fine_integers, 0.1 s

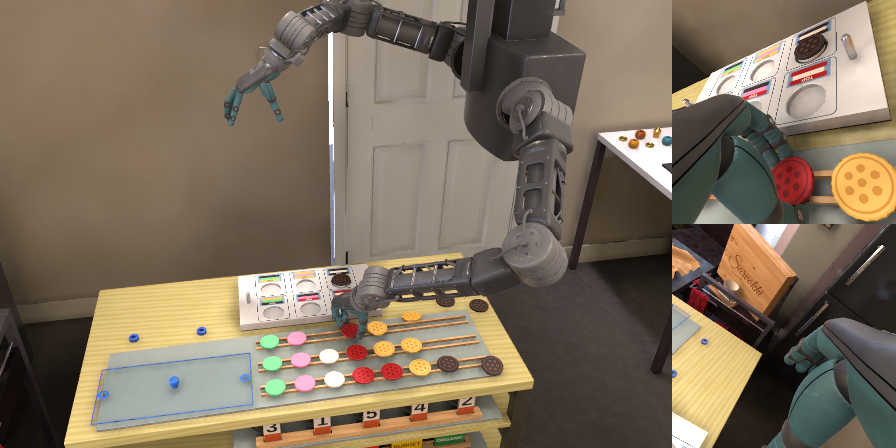R 637 -9 488, 0 0 -100, 100 0 0, 96, tips 15 -12 123, 21 106 124, 4 106 125, -13 107 122. L 450 258 29, 0 1 -100, -49 87 1, 46, tips 15 -16 124, 24 -77 125, 6 -78 125, -10 -40 65. Base. Camera 674 1425 1095, -13 -83 -54, -99 16 -1
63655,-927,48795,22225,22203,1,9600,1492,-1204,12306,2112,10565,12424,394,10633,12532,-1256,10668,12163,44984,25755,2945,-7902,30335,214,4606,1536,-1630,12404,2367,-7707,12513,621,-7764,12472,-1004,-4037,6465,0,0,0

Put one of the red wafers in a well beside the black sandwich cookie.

63662,-912,48797,22222,22207,6,9600,1492,-1200,12307,2113,10562,12425,393,10631,12533,-1256,10666,12164,45002,24674,4645,-7913,30319,212,3106,1564,-1946,12352,2354,-7566,12507,621,-7464,12472,-1005,-4036,6165,3,1,0
